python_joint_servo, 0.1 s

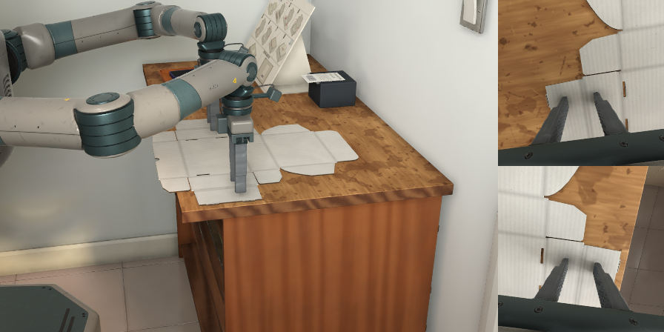R joints 97 31 -91 84 96 -94 44, 684 -189 15, 0 0 -100, 15 -99 0, 49. L joints 95 36 -86 97 95 -96 70, 625 186 15, 0 0 -100, 15 -99 0, 50. Torso joints 485. Base. Camera 659 -1578 682, 3 91 -41, 100 -4 0
right.servo_j([1.701, 0.547, -1.582, 1.460, 1.671, -1.639, 0.763])
right.gripper.move(0.049)
left.servo_j([1.663, 0.630, -1.505, 1.699, 1.658, -1.679, 1.227])
left.gripper.move(0.050)
torso.move(0.485)
base.move(0.000, 0.000, 0.000)

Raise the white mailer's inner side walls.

right.servo_j([1.735, 0.543, -1.595, 1.452, 1.698, -1.648, 0.761])
right.gripper.move(0.050)
left.servo_j([1.686, 0.633, -1.495, 1.694, 1.679, -1.702, 1.223])
torso.move(0.484)
